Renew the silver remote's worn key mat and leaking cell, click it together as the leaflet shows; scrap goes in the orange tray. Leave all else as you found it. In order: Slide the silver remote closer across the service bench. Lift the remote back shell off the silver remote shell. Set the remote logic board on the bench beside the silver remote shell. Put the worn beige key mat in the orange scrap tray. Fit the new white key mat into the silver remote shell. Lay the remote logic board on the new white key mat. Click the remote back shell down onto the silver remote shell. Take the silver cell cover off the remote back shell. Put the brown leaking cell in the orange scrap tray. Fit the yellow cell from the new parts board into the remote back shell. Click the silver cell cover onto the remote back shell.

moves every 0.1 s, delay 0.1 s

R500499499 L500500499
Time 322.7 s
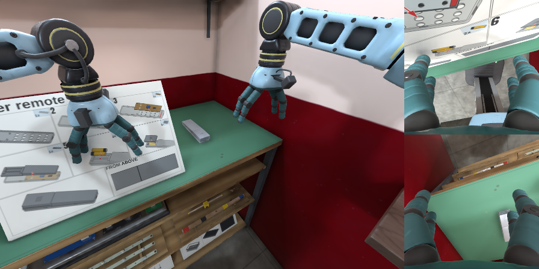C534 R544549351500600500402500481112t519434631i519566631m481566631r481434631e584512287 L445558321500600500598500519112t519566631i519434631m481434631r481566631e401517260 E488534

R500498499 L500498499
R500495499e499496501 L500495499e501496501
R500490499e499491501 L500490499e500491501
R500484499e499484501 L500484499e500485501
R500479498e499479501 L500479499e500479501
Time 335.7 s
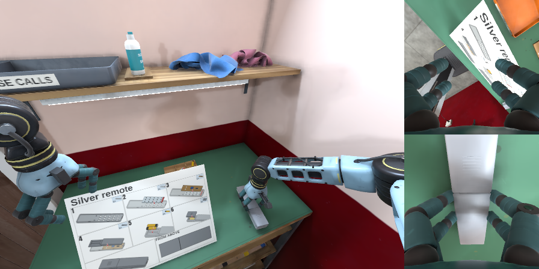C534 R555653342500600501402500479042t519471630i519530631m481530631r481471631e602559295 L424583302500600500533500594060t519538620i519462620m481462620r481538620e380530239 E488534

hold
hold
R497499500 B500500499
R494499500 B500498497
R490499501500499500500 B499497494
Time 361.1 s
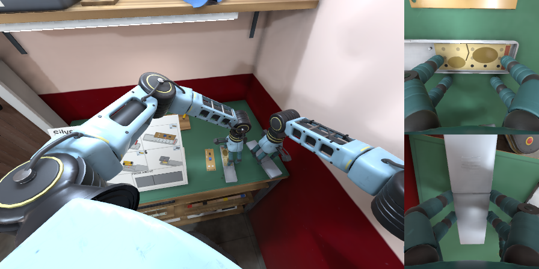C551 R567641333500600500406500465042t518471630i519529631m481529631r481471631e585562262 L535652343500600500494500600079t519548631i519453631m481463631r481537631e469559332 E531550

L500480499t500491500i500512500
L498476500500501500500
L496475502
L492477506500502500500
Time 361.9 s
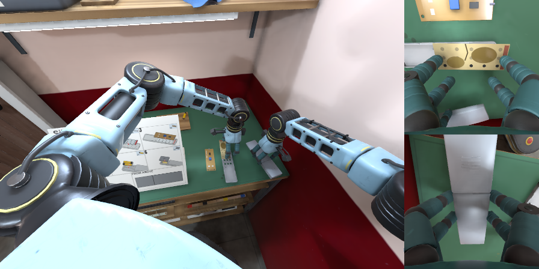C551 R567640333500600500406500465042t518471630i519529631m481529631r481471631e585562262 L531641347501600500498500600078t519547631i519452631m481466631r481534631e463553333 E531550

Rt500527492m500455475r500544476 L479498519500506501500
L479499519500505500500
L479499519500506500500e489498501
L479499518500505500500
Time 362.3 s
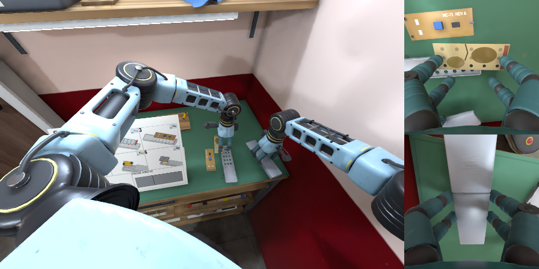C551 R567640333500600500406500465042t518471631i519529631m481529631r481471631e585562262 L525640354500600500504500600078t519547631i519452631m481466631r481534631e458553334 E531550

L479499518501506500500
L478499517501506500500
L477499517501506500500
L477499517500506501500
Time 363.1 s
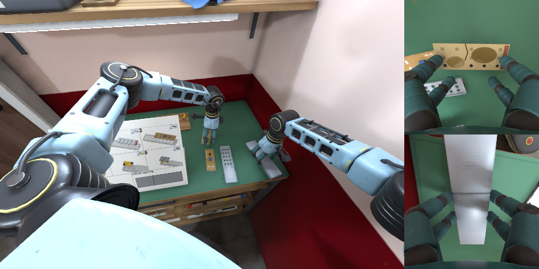C551 R567641333500600500406500465042t518471631i519529631m481529631r481471631e585562262 L511641366500600500518500598078t519547631i519452631m481466631r481534631e449553334 E531550

L475499514501507500500
L476499514501507500500
L475498513501507500500
L475498513500507500500
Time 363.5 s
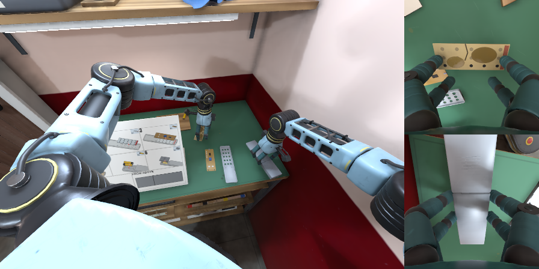C551 R567641333500600500406500465042t518471631i519529631m481529631r481471631e585562262 L503641371500600500525500597078t519547631i519452631m481466631r481534631e444554334 E531550

L475498512500508501500
L474499511500508501500
L474499510500508500500
L474499510500507500500
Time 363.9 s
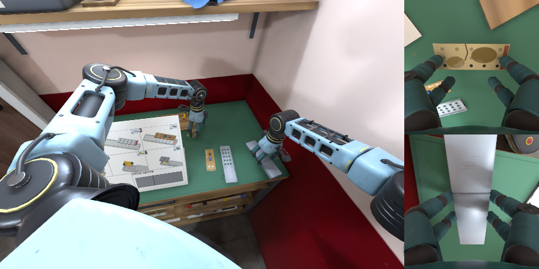C551 R567641333500600500406500465042t518471631i519529631m481529631r481471631e585562262 L495640375500600500534500594078t519547631i519452631m481466631r481534631e439554333 E531550

L474498509500508500500
L473498508500508500500
L473499507500508500500
L473499507501508500500
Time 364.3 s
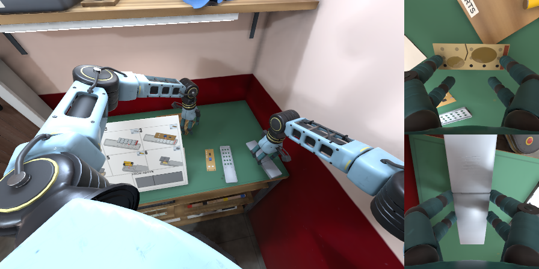C551 R567641333500600500406500465042t518471631i519529631m481529631r481471631e585562262 L486640379500600500542500591078t519547631i519452631m481466631r481534631e434554332 E531550

L472499506501508501500
L472499505500509501500
L472499505500509501500
L472499504500508500500
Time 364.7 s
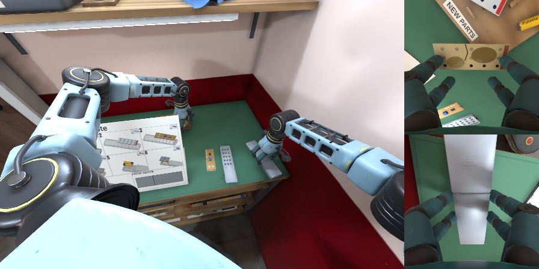C551 R567641333500600500406500465042t518471631i519529631m481529631r481471631e585562262 L477640382500600500550500586078t519547631i519452631m481466631r481534631e429554330 E531550

L472499503500508500500e488498495
L472498502500508500500e488498495
L472498502500509500500e489497495
L472498502500509500500
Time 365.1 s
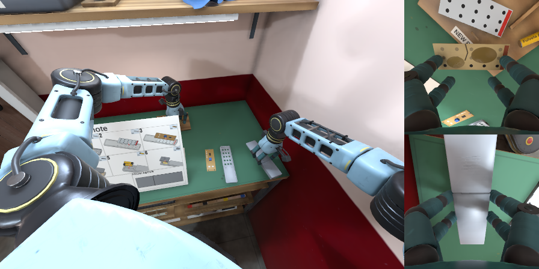C551 R567641333500600500406500465042t518471631i519529631m481529631r481471631e585562262 L468640383500600500558500581078t519547631i519452631m481466631r481534631e425554328 E531550

L472499501500509500500
L471499500500509501500
L471499499500509501500
L471499499500509500500
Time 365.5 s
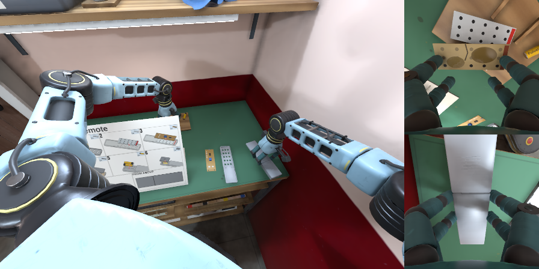C551 R567642333500600500406500465042t518471631i519529631m481529631r481471631e585562262 L459641384500600500566500575078t519547631i519452631m481466631r481534631e420554326 E531550

L472499499500508500500
L472499498501508500500
L472499497501508500500
L471498497500509500500
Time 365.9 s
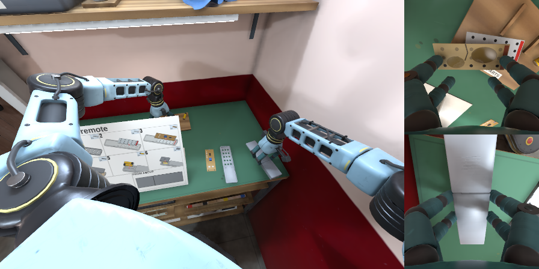C551 R567642333500600500406500465042t518471631i519529631m481529631r481471631e585562262 L450641384500600500573500568078t519547631i519452631m481466631r481534631e416554323 E531550

L472498496500509501500
L472499496500509501500
L472499495500509500500
L472499495500509500500
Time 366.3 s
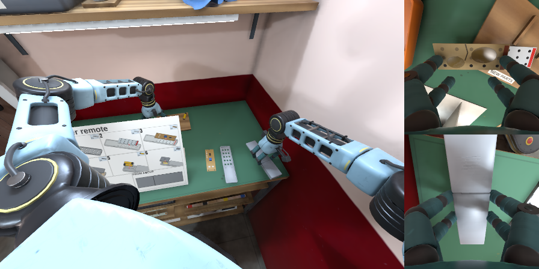C551 R567642333500600500406500465042t518471631i519529631m481529631r481471631e585562262 L441641384500600500580500561078t519547631i519452631m481466631r481534631e411554320 E531550

L471499495500509500500
L472499494500508500500
L472499494500508500500
L477499494500507500500
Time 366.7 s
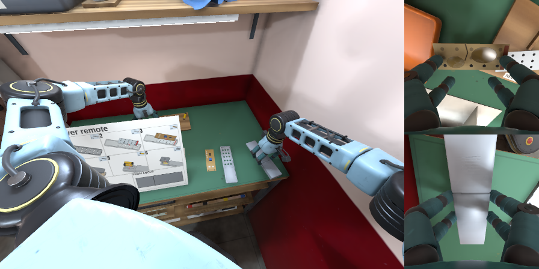C551 R567642333500600500406500465042t518471631i519529631m481529631r481471631e585562262 L431641382500600500585500553078t519547631i519452631m481466631r481534631e407555317 E531550

L485499496
hold
hold
hold
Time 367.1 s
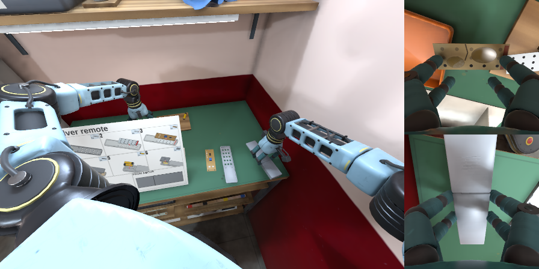C551 R567642333500600500406500465042t518471631i519529631m481529631r481471631e585562262 L427641382500600500588500548078t519547631i519452631m481466631r481534631e405555315 E531550

hold
L491499496500503501500
L482499494500505501500
L475499493501507500500
L473499492501508500500
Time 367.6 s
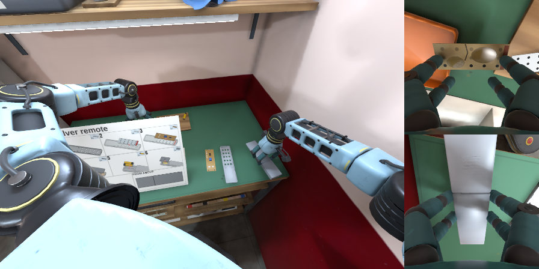C551 R567642333500600500406500465042t518471631i519529631m481529631r481471631e585562262 L423641381500600500589501545078t519547631i519452631m481466631r481534631e404555314 E531550

L473499492500509500500
L473499492500509500500
L472499492500509500500
L473499492500508500500
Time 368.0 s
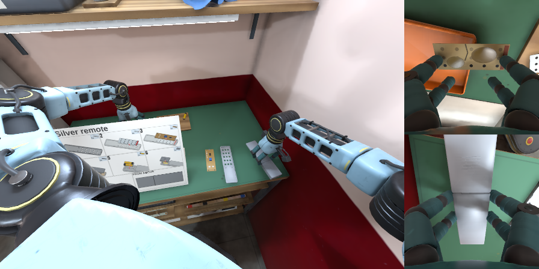C551 R567642333500600500406500465042t518471631i519529631m481529631r481471631e585562262 L414641379500600500593500536078t519547631i519452631m481466631r481534631e400555310 E531550

L472499491500508500500
L473499491500508500500
L472500491500508501500
L473500491500508501500
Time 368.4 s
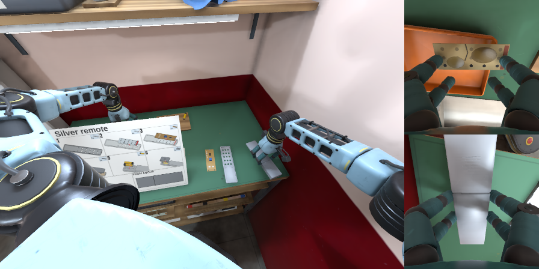C551 R567642333500600500406500465042t518471631i519529631m481529631r481471631e585562262 L405641377500600500596500528078t519547631i519452631m481466631r481534631e398555307 E531550

L475502491500508501500
L478503492500507500500
L485503494
hold
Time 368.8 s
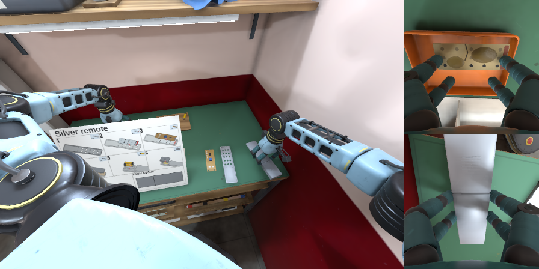C551 R568642333500600500406500465042t518471631i519529631m481529631r481471631e585562262 L397642375500600500598500519078t519547631i519452631m481466631r481534631e396555305 E531550

hold
hold
hold
L500506497
L500513496
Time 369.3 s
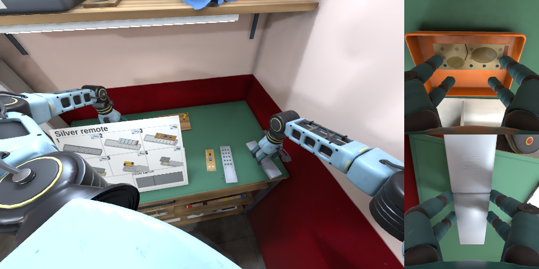C551 R568642333500600500406500465042t518471631i519529631m481529631r481471631e585562262 L396643374500600500598500518078t519547631i519452631m481466631r481534631e396555305 E531550

L500518495
L500519496
L500517497
L500514498501500500500
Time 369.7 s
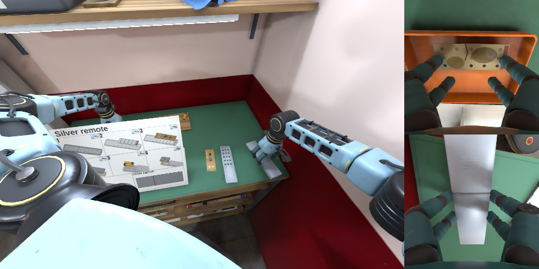C551 R568642333500600500406500465042t518471631i519529631m481529631r481471631e585562262 L396648374500600500598500518078t519547631i519452631m481466631r481534631e397555306 E531550

L500509498
hold
hold
hold
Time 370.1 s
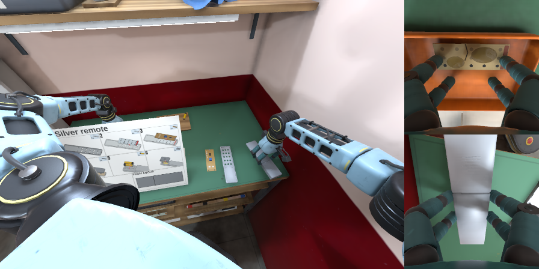C551 R568642333500600500406500465042t518471631i519529631m481529631r481471631e585562262 L396652373500600500598500518078t519547631i519452631m481466631r481534631e398556308 E531550

hold
Lt500496500i500506500
Rt500528491i499457478r499544475 L501496499t500501500i500501500
L500487499t500502500i500498500m500498501r500502501
L503477499t500505500i500495500m500495501r500505501
L519476504499496500500t500504500i500496500m500490501r500510501
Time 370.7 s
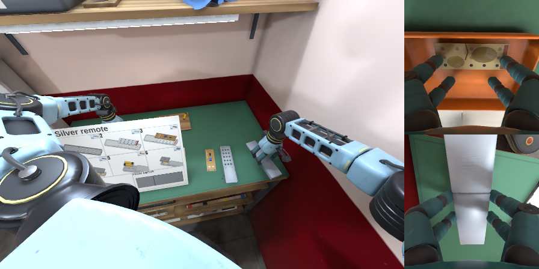C551 R568642333500600500406500465042t518471631i519529631m481529631r481471631e585562262 L396651374500600500598500518079t519547631i519452631m481465632r481535632e398556307 E531550

L538480510499492499500m500488500r500512500
L556487517498488499500m500489499r500511499
L566492522498486498500m500492499r500508499
L572495523497485498500m500495499r500505499e531500535
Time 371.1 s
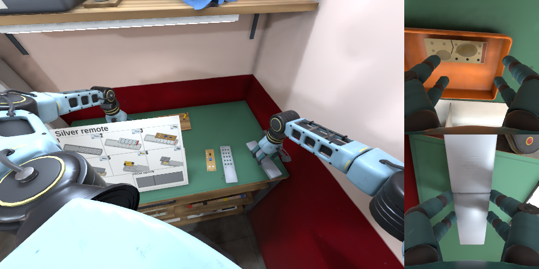C551 R568641333500600500406500465042t518471631i519529631m481529631r481471631e585563263 L405644377500600499597500525086t519551631i519448631m481454632r481546632e399555308 E531550

L574496523497485498500e537499537
L575495523497485499500
L574495523498484499500m500499500r500501500
L572495522498485499500m500499500r500501500
